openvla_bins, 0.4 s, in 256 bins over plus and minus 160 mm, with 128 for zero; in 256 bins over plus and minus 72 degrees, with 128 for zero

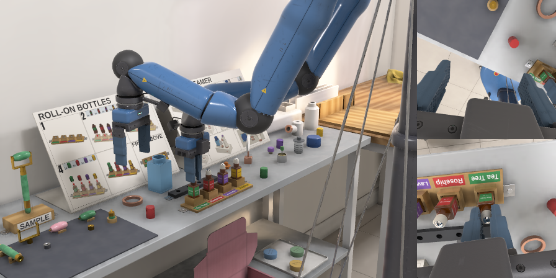R -42 105 1592, 1 95 31, -61 25 -75, 14. L -189 37 1427, 1 95 31, 45 -28 85, 94. Base. Camera 681, -1 -95 -31

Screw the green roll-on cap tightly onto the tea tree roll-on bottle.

128 128 128 128 128 128 148 128 128 128 128 128 128 255 128 128 128
